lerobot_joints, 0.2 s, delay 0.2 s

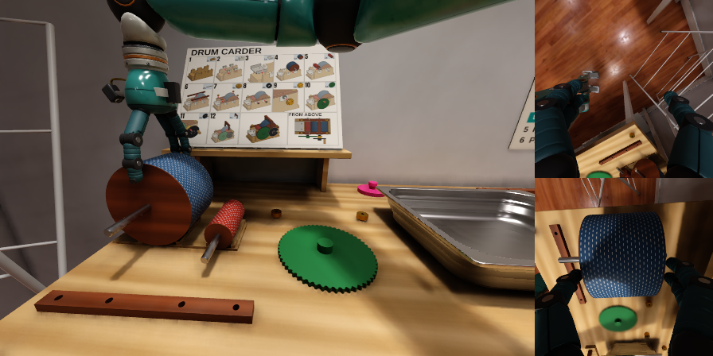R joints 94 51 -72 79 94 -92 98, 546 -179 1005, 2 0 -100, 63 -78 1, 116, tips 0 -67 145, 12 65 147, -12 66 147. L joints 99 92 -77 119 -76 91 51, 380 328 1063, 3 7 -100, 100 3 3, 114, tips 0 66 146, 12 -65 146, -12 -65 146. Torso joints 481. Base. Head -46 17. Camera 173 -67 1082, 67 -69 -30, -72 -70 0
{"right_j1.pos": 93.8, "right_j2.pos": 51.1, "right_j3.pos": -71.8, "right_j4.pos": 78.6, "right_j5.pos": 94.3, "right_j6.pos": -91.6, "right_j7.pos": 98.4, "right_grip.pos": 92, "right_thumb_x.pos": 0.0, "right_thumb_y.pos": -67.1, "right_thumb_z.pos": 145.1, "right_index_x.pos": 11.5, "right_index_y.pos": 65.4, "right_index_z.pos": 146.7, "right_middle_x.pos": -11.5, "right_middle_y.pos": 66.0, "right_middle_z.pos": 146.6, "left_j1.pos": 99.1, "left_j2.pos": 91.5, "left_j3.pos": -77.1, "left_j4.pos": 119.2, "left_j5.pos": -75.6, "left_j6.pos": 91.3, "left_j7.pos": 51.2, "left_grip.pos": 90, "left_thumb_x.pos": 0.0, "left_thumb_y.pos": 66.0, "left_thumb_z.pos": 145.6, "left_index_x.pos": 11.5, "left_index_y.pos": -64.8, "left_index_z.pos": 146.5, "left_middle_x.pos": -11.5, "left_middle_y.pos": -64.6, "left_middle_z.pos": 146.4, "t1.pos": 481.3, "forward.pos": 0.0, "left.pos": 0.0, "turn_left.pos": 0.0, "pan.pos": -45.9, "tilt.pos": 17.2}

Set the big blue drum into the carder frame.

{"right_j1.pos": 93.8, "right_j2.pos": 51.2, "right_j3.pos": -71.8, "right_j4.pos": 78.6, "right_j5.pos": 94.3, "right_j6.pos": -91.6, "right_j7.pos": 98.4, "right_grip.pos": 83, "right_thumb_x.pos": 0.0, "right_thumb_y.pos": -60.9, "right_thumb_z.pos": 145.2, "right_index_x.pos": 11.5, "right_index_y.pos": 59.0, "right_index_z.pos": 146.7, "right_middle_x.pos": -11.5, "right_middle_y.pos": 59.2, "right_middle_z.pos": 146.7, "left_j1.pos": 99.1, "left_j2.pos": 91.5, "left_j3.pos": -77.1, "left_j4.pos": 119.2, "left_j5.pos": -75.6, "left_j6.pos": 91.2, "left_j7.pos": 51.2, "left_grip.pos": 90, "left_thumb_x.pos": 0.0, "left_thumb_y.pos": 65.7, "left_thumb_z.pos": 145.2, "left_index_x.pos": 11.5, "left_index_y.pos": -65.4, "left_index_z.pos": 146.3, "left_middle_x.pos": -11.5, "left_middle_y.pos": -65.2, "left_middle_z.pos": 146.1, "t1.pos": 481.3, "forward.pos": -0.1, "left.pos": 0.0, "turn_left.pos": 0.0, "pan.pos": -45.8, "tilt.pos": 17.2}
